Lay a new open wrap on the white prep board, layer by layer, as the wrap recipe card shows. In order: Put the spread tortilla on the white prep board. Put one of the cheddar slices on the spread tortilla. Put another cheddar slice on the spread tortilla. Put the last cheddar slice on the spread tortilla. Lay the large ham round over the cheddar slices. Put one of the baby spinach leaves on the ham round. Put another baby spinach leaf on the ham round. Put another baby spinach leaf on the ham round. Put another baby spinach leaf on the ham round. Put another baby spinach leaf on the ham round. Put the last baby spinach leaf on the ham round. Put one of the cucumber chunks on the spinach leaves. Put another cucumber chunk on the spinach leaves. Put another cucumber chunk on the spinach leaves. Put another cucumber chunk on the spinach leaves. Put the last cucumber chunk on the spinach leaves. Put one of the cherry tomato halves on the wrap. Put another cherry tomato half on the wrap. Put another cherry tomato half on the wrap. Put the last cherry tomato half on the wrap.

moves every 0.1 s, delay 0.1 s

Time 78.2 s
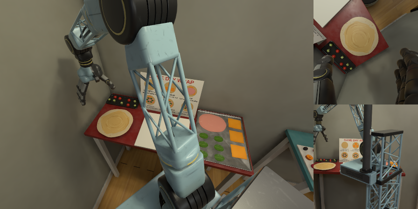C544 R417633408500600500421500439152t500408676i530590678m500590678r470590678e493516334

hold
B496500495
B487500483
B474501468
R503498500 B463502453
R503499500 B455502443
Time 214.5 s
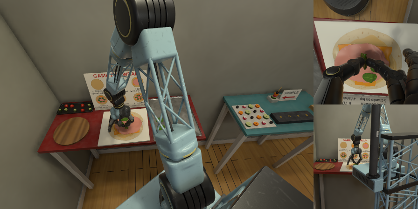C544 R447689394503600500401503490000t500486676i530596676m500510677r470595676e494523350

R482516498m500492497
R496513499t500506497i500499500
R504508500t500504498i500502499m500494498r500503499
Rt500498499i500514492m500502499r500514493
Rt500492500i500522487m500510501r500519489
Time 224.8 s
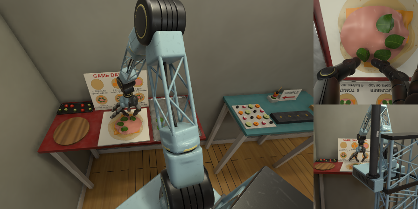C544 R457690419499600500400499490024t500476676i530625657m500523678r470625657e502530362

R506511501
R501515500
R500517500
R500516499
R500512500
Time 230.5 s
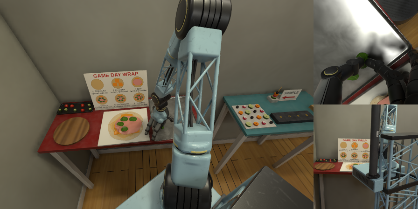C544 R508702402501600501432502427000t500485674i530605671m500508675r470606671e531527361

R495474495i500493503m500494498
R489468488i500495502m500495499r500495502
R485471484t500504499m500496499r500497501
R490483489t500505498m500495498r500497501
R496494496t500506498m500493497r500497501
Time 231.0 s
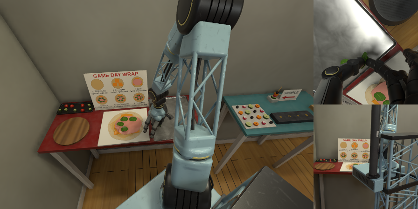C544 R504690397502600503432503427000t500485675i530596676m500509676r470597675e530518348

Rm500494498
Rt500503499i500501500m500498499r500499500
Rt500502500i500505498m500499500r500505498
Ri500508496r500508496
Ri500508496r500509496
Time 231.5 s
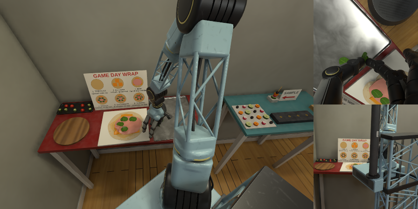C544 R503688396502600502432503427000t500486675i530597675m500509677r470596676e530517347

Ri500506497m500497499r500507496
Rt500503499i500504498
hold
Ri500502499r500502499
hold
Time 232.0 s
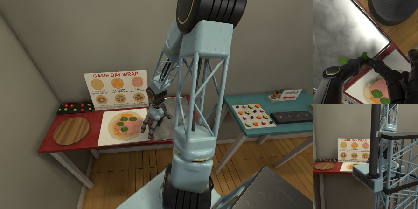C544 R503688396502600502432503427000t500486675i530606671m500510677r470606670e530517347

Ri500501499
hold
hold
hold
hold
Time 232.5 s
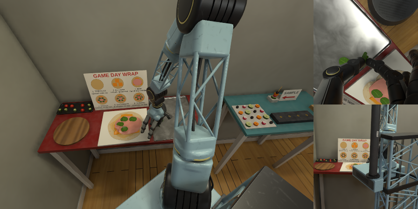C544 R503688396502600502432503427000t500486675i530607670m500510677r470607670e530517347

R489500500499506500500
R477500500499513501500
R469500500499516501500
R467500500500517502500t500503499i500498501m500495498r500498501
R466499500500518502500t500504499i500495503m500494498r500495503
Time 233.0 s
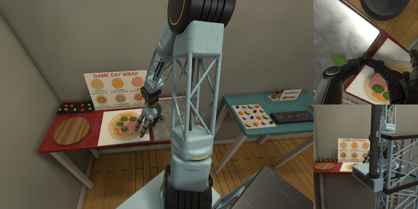C544 R493688396501600501420501441000t500486675i530607670m500510677r470607670e525518348

R465499499499518502500t500505498i500493504m500493497r500493504
R465500499499518502500t500506498i500492504m500492497r500493504
R466500500499518502500t500507497i500493503m500490496r500494503
R466500499499519502500i500495502r500495502
R466501499499518502500r500496502
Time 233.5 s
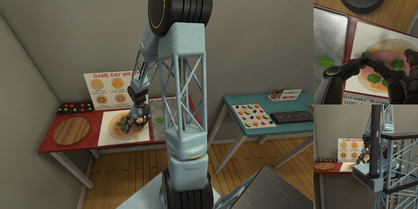C544 R474688396498600500404498472000t500487675i530597675m500509677r470598675e514519350

R468504499499514502500i500498501r500497501
R470508499500509502500
R473513499
R477516498500501501500
R489514499t500505498m500492497
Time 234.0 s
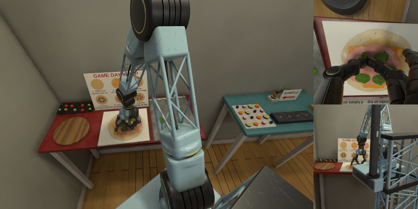C544 R458693395496600499401496490000t500487675i530595676m500509677r470594676e503523353

R501511500t500504499m500494498
R505505500t500500499i500508497m500499499r500508496
Rt500494500i500520489m500507500r500517491
Rt500489500i500526483m500512501r500523487
Rt500489501i500521485m500512502r500517489
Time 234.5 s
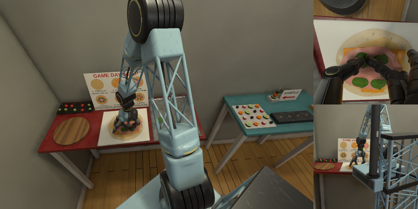C544 R457696395495600499401495490005t500484675i530608669m500513677r470606670e500526356

Rt500493501m500508501r500514489
Rt500497500m500503500
hold
R500498500
R500487500
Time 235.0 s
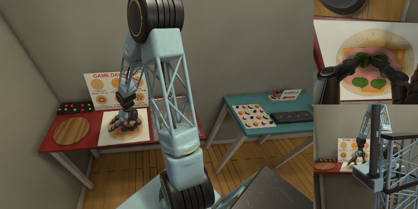C544 R457696395495600499401495490023t500476676i530625657m500522678r470624657e500526356

R502477500500500499500
R512480501501501494500
R520492502501500489500
R514503502
R505510500500500496500
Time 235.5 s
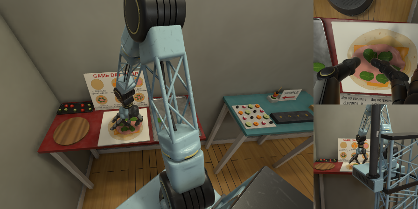C544 R463689396505600500401505490023t500476676i530625657m500522678r470624657e500521349

R502516499
R500518500
R500516500
R501512500
R500507500
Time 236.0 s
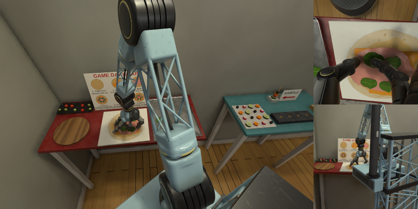C544 R464697395507600500401507491023t500476676i530625657m500522678r470624657e495526354

hold
hold
R503489501500501500500m500501501
R507479504500503500500t500498500m500504501
R514479507500508501500
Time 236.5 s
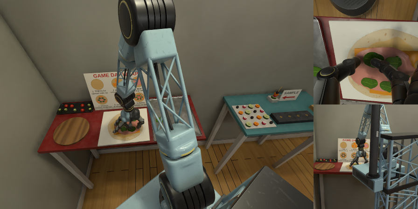C544 R464695396507600500401507492023t500476676i530625657m500522678r470624657e495526353

R519487510500514501500t500498500m500502500
R522493514500517501500
R524495515500517501500
R526496514500517500500
R526496514500517500500
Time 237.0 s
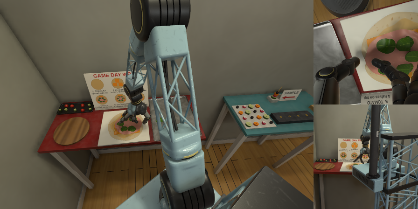C544 R475689402504600499402505518028t500474676i530625657m500525678r470624657e503522351

R526497515500516501500
R526498515501516501500
R526499515501517500500
R525501514500516500500
R531504517500512500500
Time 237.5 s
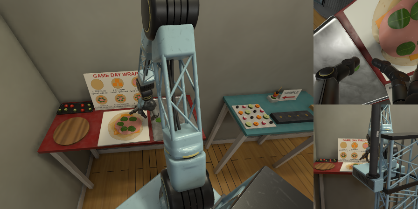C544 R489688410503600498412504548028t500473676i530625657m500525678r470624657e508522352

R536507520500506500500
R532508519
R525508514500501500500
R514505507
R505502502501500500500
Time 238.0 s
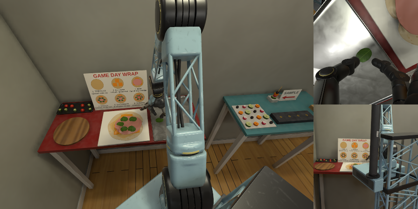C544 R504692419503600497417504556028t500473676i530625657m500525678r470624657e516525359

R500500500
hold
hold
hold
R499506500500504500500
R499513501500509500500
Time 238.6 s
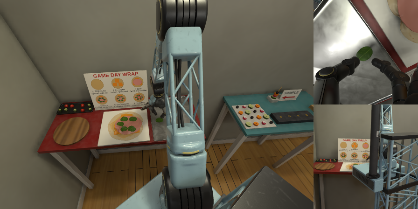C544 R505692419503600498417503556028t500473676i530625657m500525678r470624657e516526359

R499516502500510500500
R500516502500508500500
R500516500500505500500
R500515500t500501500m500498500
R501509499m500497499
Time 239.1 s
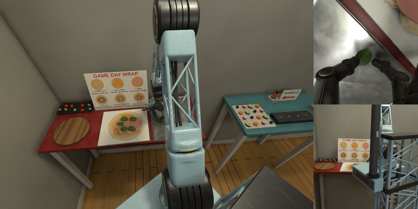C544 R504700420502600497426503567028t500473676i530625657m500525678r470624657e513530365

Rt500504499i500497502m500492498r500496504
R503502497t500507498i500492506m500489497r500493506
R503502498t500504499i500493506m500493498r500493506
R502501498t500506499i500492506m500493498r500492506
R502501498t500506499i500492506m500495499r500492506
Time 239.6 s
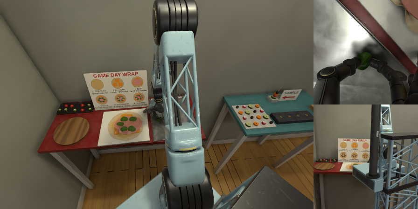C544 R505702419502600498426503567014t500478674i530619662m500515675r470619662e513531367

R502501498i500492506m500495499r500492506
R502501498t500505499i500492505m500496499r500492505
Ri500492505m500496499r500492505
Rt500504500i500492505r500494504
Ri500492505r500493504
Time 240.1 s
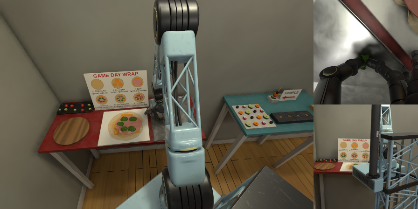C544 R506702419502600498426503567003t500484673i530610668m500510674r470607671e514531366

Rt500503500i500492505m500497500r500496502
Rt500504499i500492505m500496499
Rr500498501
R500501500i500493504m500495499r500497501
R500500500t500504499i500494503
Rr500497501
R500497499t500505498i500493504m500495498r500497501
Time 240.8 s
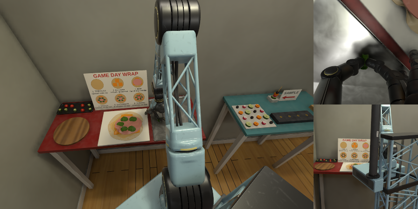C544 R506702419501600498426502567001t500485674i530607671m500509675r470598675e515531366

R498486501i500492504
R495474505i500493504
R488468511i500495502
R484471514i500496502
R489482510
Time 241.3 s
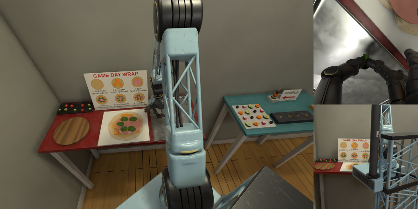C544 R503693421502600498426503567000t500485674i530598675m500509675r470595676e514527361

R496494504t500505499i500498501
hold
hold
Rt500505498m500494498
Rt500505498
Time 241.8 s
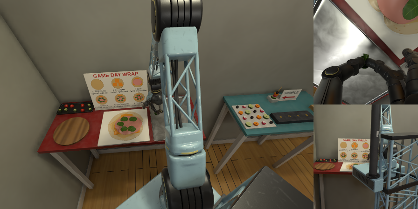C544 R500688423502600497426503567000t500486675i530595676m500509676r470595676e513525359

Rm500493498
hold
Rt500506498
hold
Rm500493497
hold
Rm500492497
hold
hold
Rt500506498
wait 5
Rt500506498
hold
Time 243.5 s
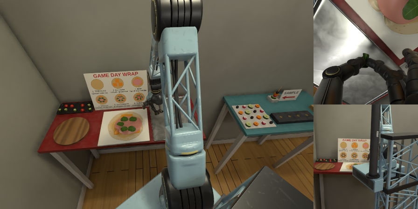C544 R500688423502600498426503567000t500486675i530595676m500509677r470595676e513525359

hold
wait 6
R492500496501494500500t500506498
R484500492501488501500
R479499489500485501500
R478499489500483502500m500491496
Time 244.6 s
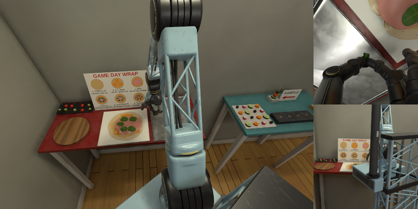C544 R497688422502600499420502560000t500486675i530595676m500509677r470595676e513525358

R476500489500482502500
R477500488501482502500t500506497
R476500487501483502500
R477500488500483502500
R477500489500482502500
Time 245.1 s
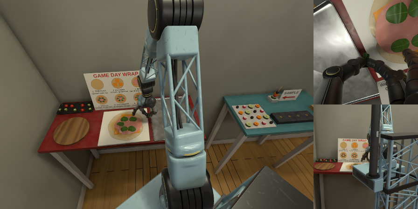C544 R485688415499600500405499531000t500487675i530595676m500510677r470595676e512523356

R477500489500482502500
R476500488501482502500
R476501488501483501500
R476505491500487501500
R476508493500492501500
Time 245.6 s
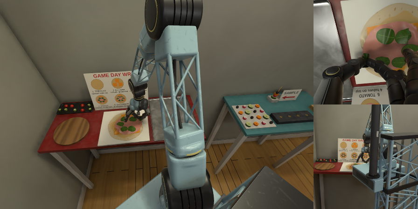C544 R472688409497600500400497498000t500487675i530595676m500510677r470595676e510523355

R477513496500496501500
R478515497
R490514499
R502511500t500506498
R505505500t500502499i500507496m500496498r500507496
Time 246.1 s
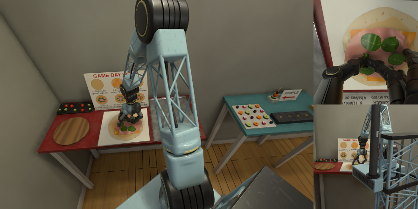C544 R461695407496600499401496490000t500487675i530595676m500510677r470595676e504528360

Rt500495500i500517491m500506500r500520489
Rt500489501i500521487m500512501r500522487
Rt500489501i500518488m500513502r500516489
Ri500513490m500508501r500513490
Ri500509492
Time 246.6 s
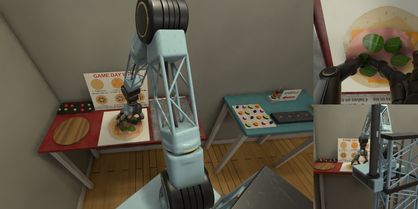C544 R462696407495600500401495491017t500479676i530615665m500519678r470616664e504528361

Rt500499500
R500498500
R500487500
R502477500500500499500
R512480501501500494500
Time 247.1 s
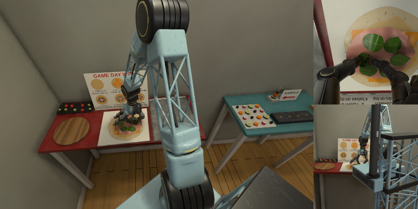C544 R462694407496600500401496491024t500475676i530624657m500522678r470625657e505527359

R520492502501500490500
R514503502500500492500
R506510501
R501515500
R499517500
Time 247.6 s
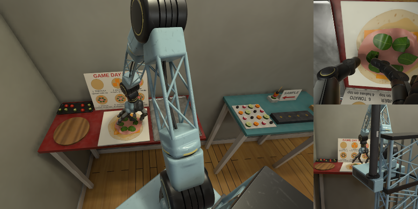C544 R469691408506600500401506491024t500475676i530624657m500522678r470625657e502525356

R499516500
R500513500
R501507500
R500501500
R499489500
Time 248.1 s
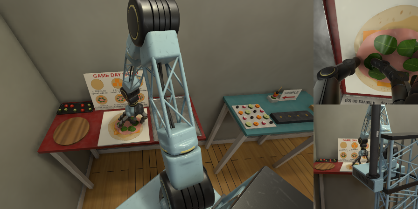C544 R468698408506600500401506490024t500475676i530624657m500522678r470625657e499529360

R496478500t500499500m500501500
R487470498500500502500
R477469497500500504500
R475475498499500504500
R480483499499500503500
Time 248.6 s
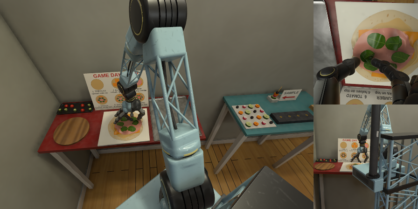C544 R463687407503600501401503490025t500475676i530624657m500523678r470625657e502523353

R489492499
hold
hold
hold
hold
